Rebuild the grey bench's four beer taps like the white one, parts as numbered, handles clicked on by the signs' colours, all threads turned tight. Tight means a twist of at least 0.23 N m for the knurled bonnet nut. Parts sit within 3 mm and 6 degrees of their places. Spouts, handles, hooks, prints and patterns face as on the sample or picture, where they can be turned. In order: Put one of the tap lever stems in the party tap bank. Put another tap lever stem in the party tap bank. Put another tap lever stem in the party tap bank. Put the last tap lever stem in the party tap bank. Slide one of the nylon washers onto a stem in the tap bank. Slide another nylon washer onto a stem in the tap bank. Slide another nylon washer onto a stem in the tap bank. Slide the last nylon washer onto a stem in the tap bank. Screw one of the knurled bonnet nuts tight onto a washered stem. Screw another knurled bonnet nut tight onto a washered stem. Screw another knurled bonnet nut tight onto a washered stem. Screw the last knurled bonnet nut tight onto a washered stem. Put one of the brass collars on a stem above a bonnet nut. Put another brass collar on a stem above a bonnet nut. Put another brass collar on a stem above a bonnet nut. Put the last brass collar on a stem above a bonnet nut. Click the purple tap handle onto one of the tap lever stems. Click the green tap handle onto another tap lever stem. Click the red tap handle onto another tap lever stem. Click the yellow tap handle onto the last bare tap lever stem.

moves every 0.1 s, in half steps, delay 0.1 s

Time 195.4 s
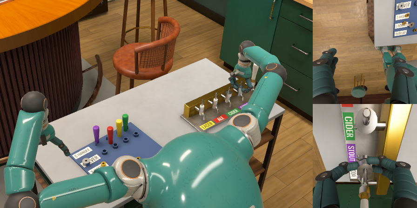C539 R614817675501600499439501579020t500479629i512511629m488521631e626745604 L419761496500600501587499550126t500575645i512426647m488426647e421738430

Rm500478490
hold
Rt500519488
Rt500515492i500493495m500483493
Rt500505497i500497498m500494498
Rt500499500i500501500m500501500
Rt500498500i500503500m500502500
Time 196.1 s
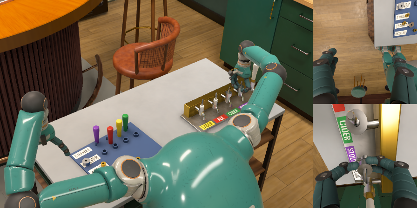C539 R614816676501600500448501585020t500479630i512509630m488521632e626745604 L419761496500600501587499549126t500575645i512426647m488426647e421738430

Rt500496500i500505500m500503500
Rt500496500i500506500m500504500
Rt500495500i500517500m500506499
Rt500498500i500519501
R510500505i500518500m500500499
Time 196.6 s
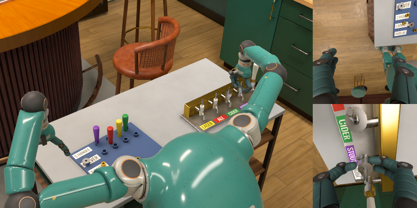C539 R616816676501600500449500586035t500473630i512522630m488527631e626745603 L420761497500600501587499549126t500575645i512426647m488426647e421738430

Ri500508500
Ri500499500
Ri500495500
hold
hold
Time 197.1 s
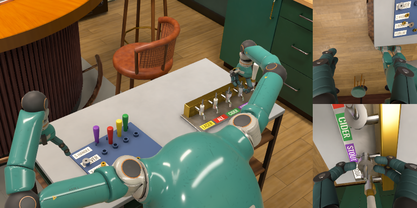C539 R616816677501600500449500586036t500473630i512526630m488526631e626745604 L420761497500600501587500549126t500575645i512426647m488426647e421738430

R500482500
R500458500t500498500i500502500m500502499
R498430498
R494412494
R479414481498494500500
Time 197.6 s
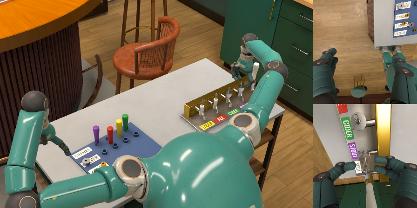C539 R615805676501600500449500586038t500472630i512527630m488527630e626742603 L420761497500600501587500549126t500575645i512426647m488426647e421738430

R460428464498488500500
R436454446500478500500
R421478431500468500500
R413500423500458500500e523486481
R411516421498448500500e515490485
